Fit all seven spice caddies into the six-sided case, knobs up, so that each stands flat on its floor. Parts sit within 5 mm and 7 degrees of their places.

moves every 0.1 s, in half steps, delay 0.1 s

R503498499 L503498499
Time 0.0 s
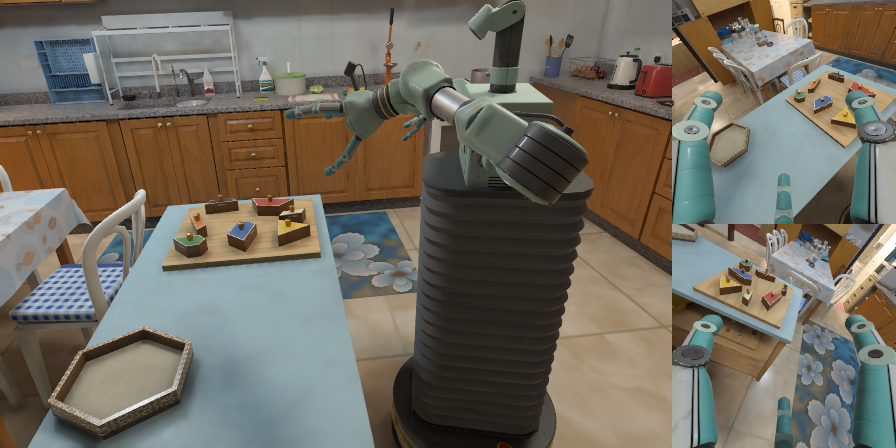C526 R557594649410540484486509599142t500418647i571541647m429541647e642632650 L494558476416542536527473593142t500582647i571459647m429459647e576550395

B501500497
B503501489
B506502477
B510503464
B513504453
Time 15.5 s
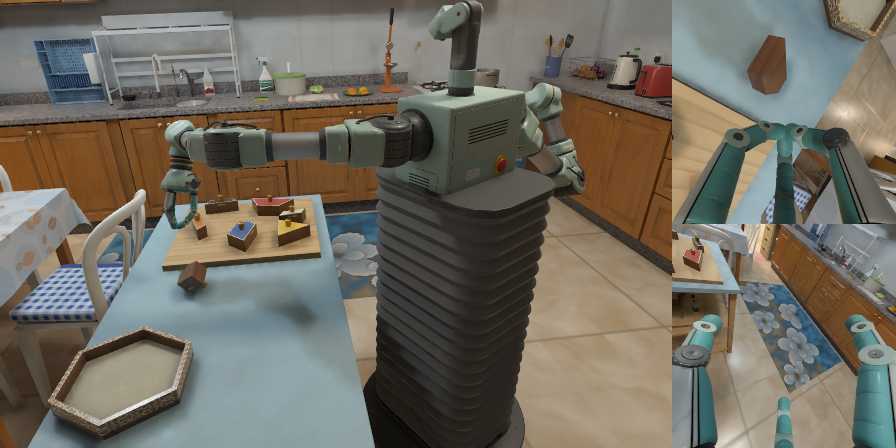C526 R622593644423540550558509581142t500418647i571541647m429541647e684632587 L392628516489590458477457413000t500508643i506498643m494498643e443567487

Lt500505503i507496504m492496504 B483509506
Lt500506502i506497502m494497502 B469516510
Lt500504501i503499501m497499501 B462520512
R503490479 Lt500496497i493504495m507504495 B464519511
Lt500489494i485508491m515508491 B475513508
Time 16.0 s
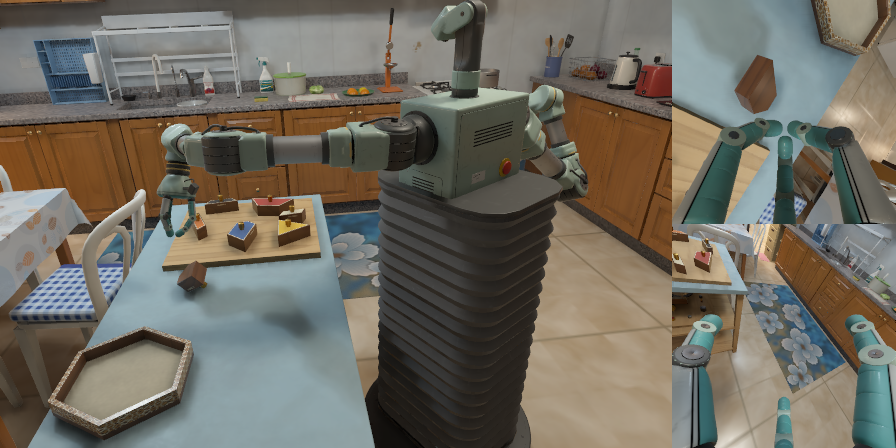C526 R621593631422540548555509583142t500418647i571541647m429541647e684632574 L395627497490590458480457412009t500514645i511496644m489496644e447567466

L498500514t500489494i486507491m514508491
Lt500493497i491504495m509505495
Lt500500501i499500501m501500501
Lt500504502i505497503m496497503
hold
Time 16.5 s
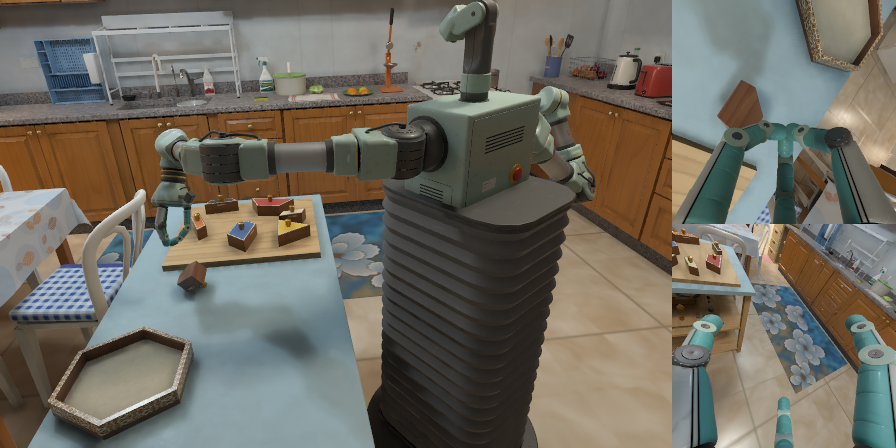C526 R620594629421540547554509583142t500418647i571541647m429541647e684632572 L396628493491590457480456412000t500510643i506498642m494498642e448567464

Lt500502501i502499501m498499501
Lt500494497i492503496m507503496
Lt500488494i485507491m514507491
hold
Lt500496499i494503497m506503497
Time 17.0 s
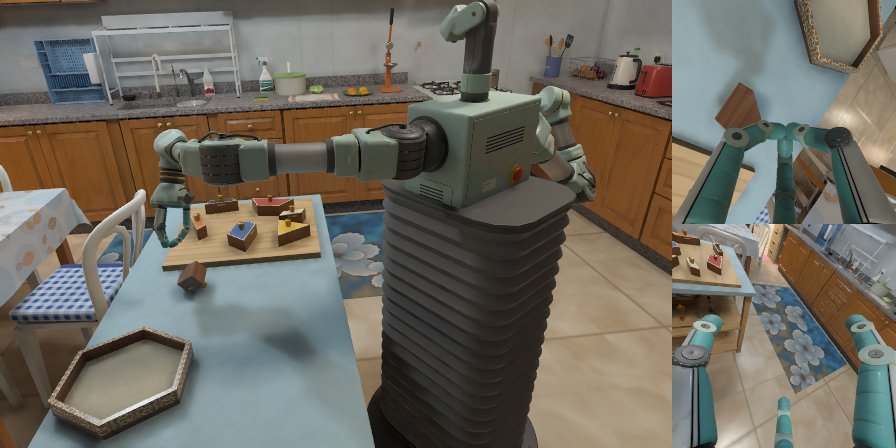C526 R621593627421540547554509583142t500418647i571541647m429541647e685632572 L396628490491590458481457412000t500509643i506498642m494498642e448567463

Lt500504502i503498502m497498502
Li504497502m496498502
Li503498502m497498502
Lt500499500i499500500m501500500
Lt500493497i491505495m509504495
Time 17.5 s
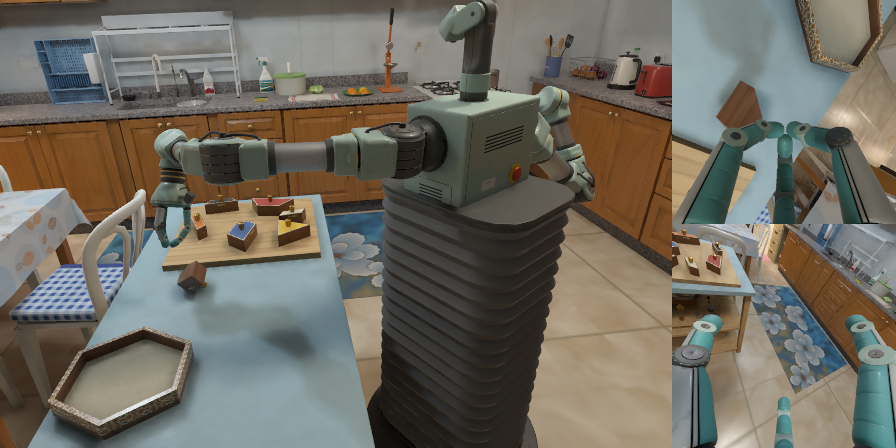C526 R621593628421540547554509583142t500418647i571541647m429541647e685632572 L396628491491590458481457412005t500512645i509496644m491496644e448567463

Lt500488494i485508490m515508490
hold
Lt500497498i494503497m506503497
Lt500504502i502498502m497498502
Li503498502
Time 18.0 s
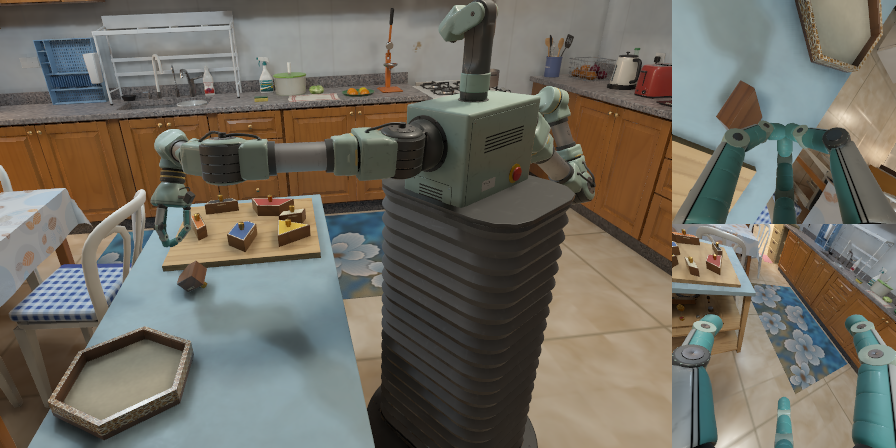C526 R620593628421540547554509583142t500418647i571541647m429541647e685632572 L396628491491590458481457412000t500509644i506498643m494498643e448567463

hold
Lt500496498i495502497m505502497
Lt500490494i488507492m512506492
Lt500489494i486508491m514508491
Lt500493497i490505494m510505494
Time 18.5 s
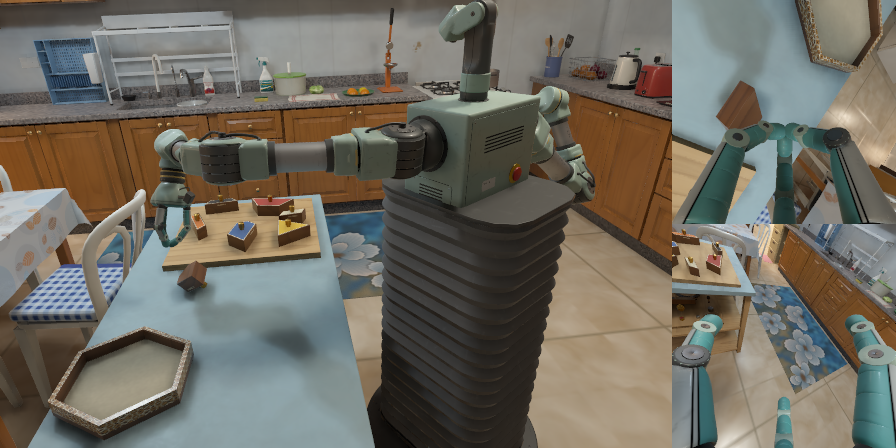C526 R620593628421540547554509583142t500418647i571541647m429541647e684632572 L396628491491590458481457412000t500509643i506498643m494498642e448567463

Lt500500501i498500499m502500499
Lt500503502i503498502m497498502
Lt500505502i506496503m493496503
Lt500505502i506496503m493496503
L504498500500504500500t500517503i516490504m484490504
L509498500502508501500t500528503i530483503m471483503
L515498500502512501500t500536500i534480500m467480500
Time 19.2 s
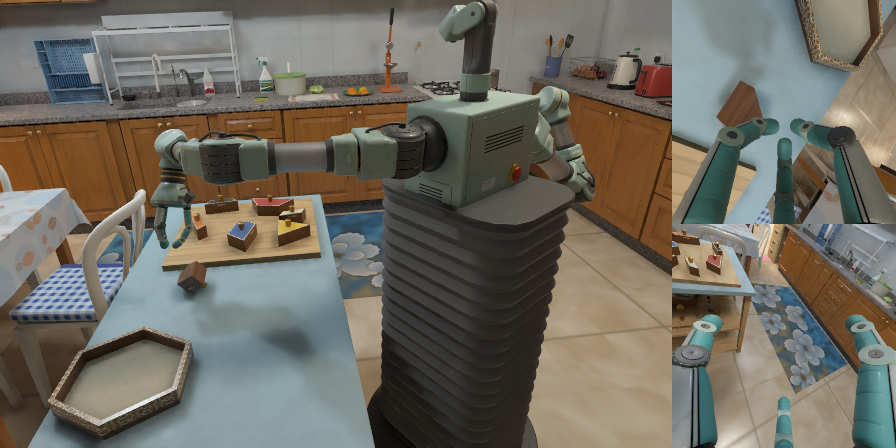C526 R620593628421540547554509583142t500418647i571541647m429541647e684632572 L396628491490590458480457412025t500521648i517491647m482491647e448567463

L519498502503518499500t500527498
L523498502503522499500i513492498
L527502504503528499500m495497499
L531504505504534502500
L534508507502538501500
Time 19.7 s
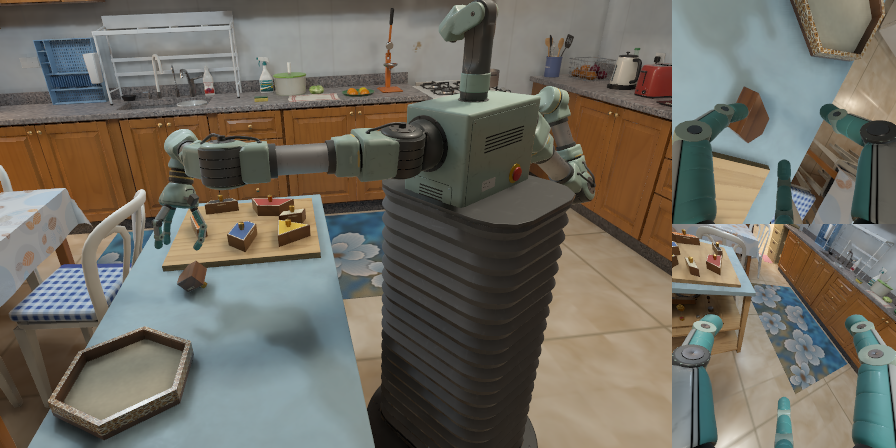C526 R620593628421540547554509583142t500418647i571541647m429541647e685632572 L400628492484591461467458415091t500554646i547473647m453473646e449567458

L536512508502542501500
L538516508502542501500
L536518508501544503500
L533520509498544504500
L532522508498544504500
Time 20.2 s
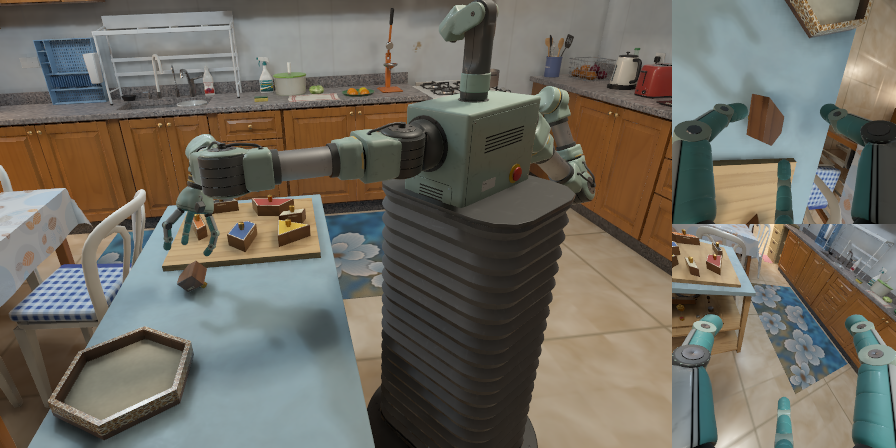C526 R620593628421540547554509583142t500418647i571541647m429541647e685632572 L407632494472591469443458429092t500554646i547473647m453473646e451569449

L532524508496544505500
L530526507496544505500
L527528508495542506500
L523530506495542506500
L521530507492542507500
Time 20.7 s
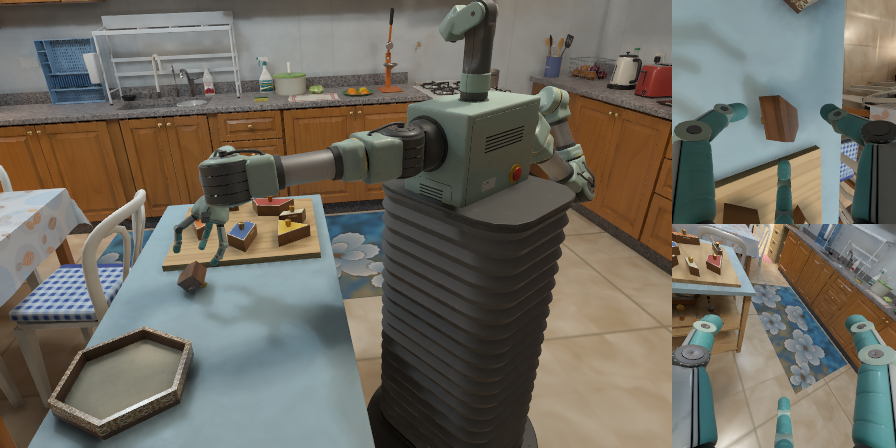C526 R620593628421540547554509583142t500418647i571541647m429541647e685632572 L412638496460589476426454451092t500554646i547473647m453473646e453571444

L517532506492542507500
L514530504491538509500
L510528502491534509500
L508526502492528507500
L504526500493522506500
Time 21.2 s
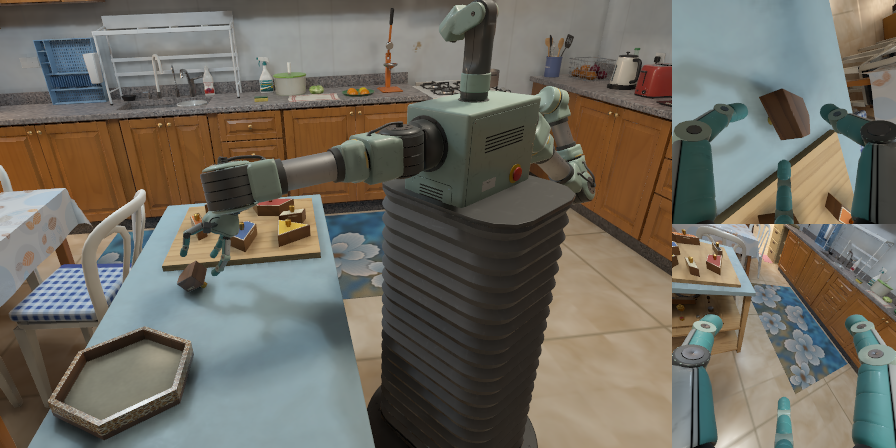C526 R621593628421540547554509583142t500418647i571541647m429541647e685632572 L414644497449585484419447476092t500554646i547473647m453473646e455573441

L502524501497514503500
L498518499
L498512499
L498506499
L501504498
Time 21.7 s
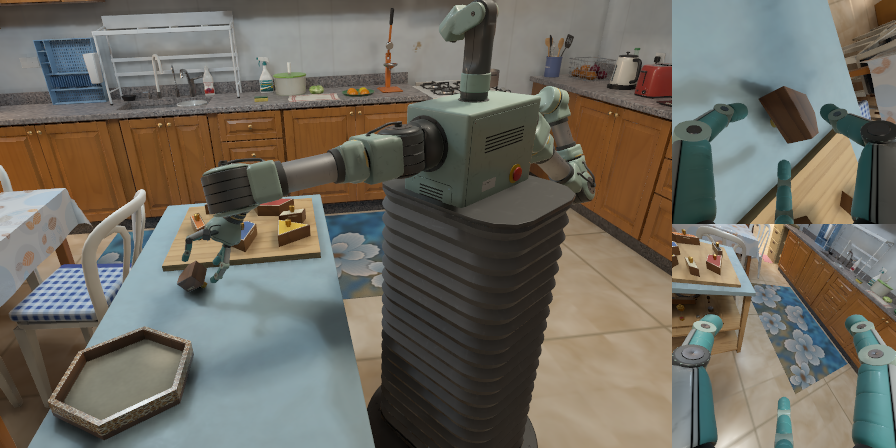C526 R620593628421540547554509583142t500418647i571541647m429541647e685632572 L414649498447583486418445484092t500554646i547473647m453473646e455575441

hold
hold
hold
L495504498
L488512497
L480522495500502500500
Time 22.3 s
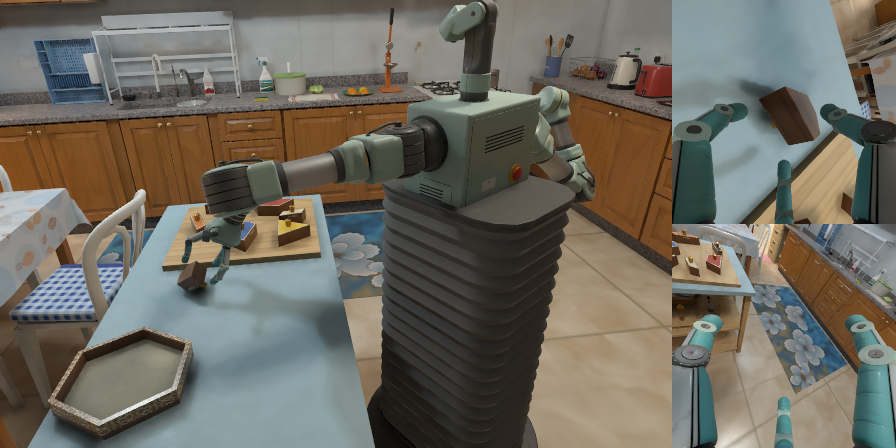C526 R621593628421540547554509583142t500418647i571541647m429541647e685632572 L414650497447583486418445484092t500554646i547473647m453473646e455575441

L474528495
L475528493
L478524495500500500500
hold
hold
